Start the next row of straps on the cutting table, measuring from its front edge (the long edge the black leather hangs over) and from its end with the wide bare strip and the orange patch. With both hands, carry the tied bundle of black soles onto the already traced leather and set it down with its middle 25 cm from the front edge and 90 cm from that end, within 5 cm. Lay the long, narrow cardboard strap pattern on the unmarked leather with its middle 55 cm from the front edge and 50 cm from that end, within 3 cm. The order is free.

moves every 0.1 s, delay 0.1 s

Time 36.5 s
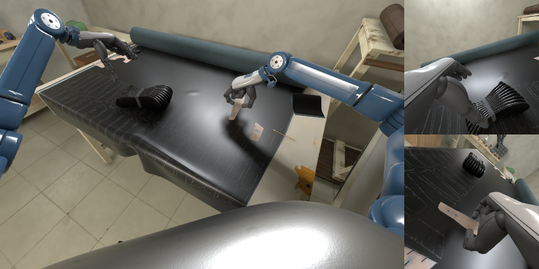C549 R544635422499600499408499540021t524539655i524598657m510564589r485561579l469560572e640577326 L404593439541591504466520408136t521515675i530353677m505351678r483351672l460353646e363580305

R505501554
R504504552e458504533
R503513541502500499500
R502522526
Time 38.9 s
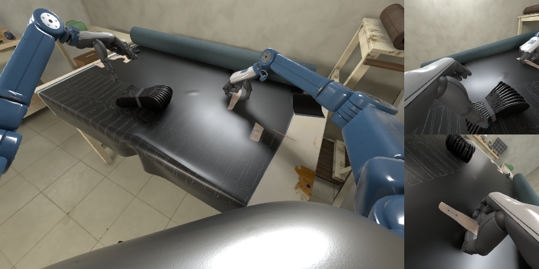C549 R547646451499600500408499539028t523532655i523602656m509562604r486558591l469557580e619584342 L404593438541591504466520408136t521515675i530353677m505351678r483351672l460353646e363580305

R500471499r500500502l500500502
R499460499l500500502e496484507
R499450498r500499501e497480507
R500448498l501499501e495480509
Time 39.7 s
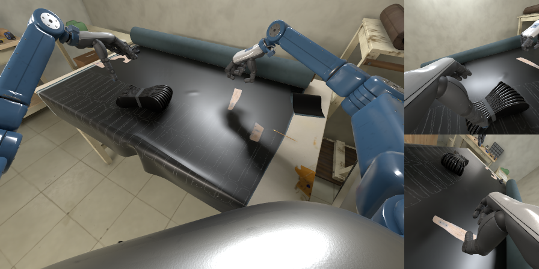C549 R547618451499600501408499539028t523532655i523602656m508562605r486557594l470556584e621572344 L404592439541591504466520408136t521515675i530353677m505351678r483351672l460353646e364580305

hold
hold
hold
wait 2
R499498498
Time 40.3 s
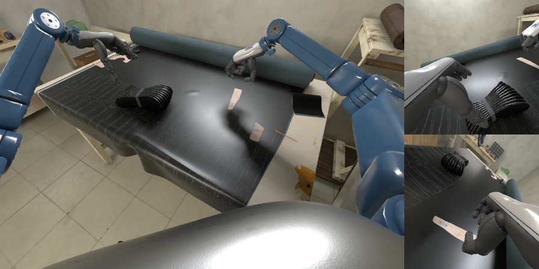C549 R547618451499600500408499539028t523532655i523602656m508562605r486557594l470555584e621572344 L404592439541591504466520408136t521515675i530353677m505351678r483351672l460353646e363580305

hold
hold
hold
hold
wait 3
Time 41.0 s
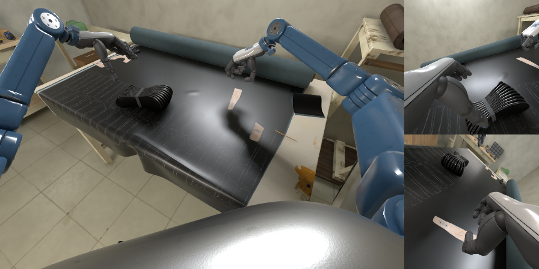C549 R547617451499600500408499539028t523532655i523602656m508562605r486557594l470555584e621572344 L404592438541591504466520408136t521515675i530353677m505351678r483351672l460353646e363580305

hold
hold
hold
hold
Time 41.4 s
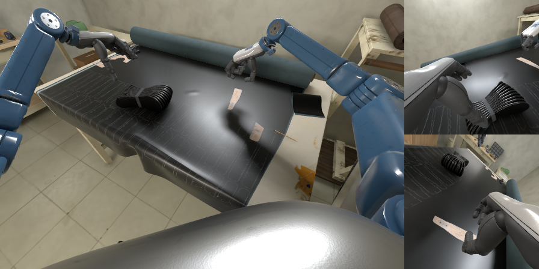C549 R547617451499600500408499539028t523532655i523602656m508562605r486557594l470555584e621572344 L404592438541591504466520408136t521515675i530353677m505351678r483351672l460353646e363580305

hold
hold
hold
hold
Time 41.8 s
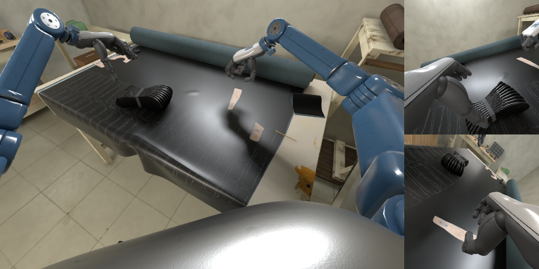C549 R547617451499600500408499539028t523532655i523602656m508562605r486557594l470555584e621572344 L404592438541591504466520408136t521515675i530353677m505351678r483351672l460353646e363580305

done
